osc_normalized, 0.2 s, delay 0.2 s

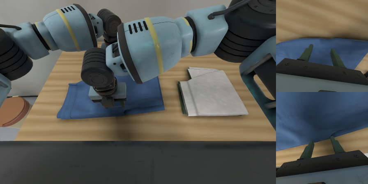R 379 95 861, 0 0 -100, 5 -100 0, 56. L 604 104 856, 0 1 -100, 5 -100 -1, 59. Base. Head 0 58. Camera 198 0 1250, 53 0 -85, 0 -100 0

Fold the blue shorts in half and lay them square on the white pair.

[0.001, 0.000, -0.068, 0.000, 0.000, 0.000, -0.02, 0.000, -0.007, -0.068, 0.000, 0.000, 0.000, -0.07, 0.000, 0.000, 0.000, 0.000, 0.000]
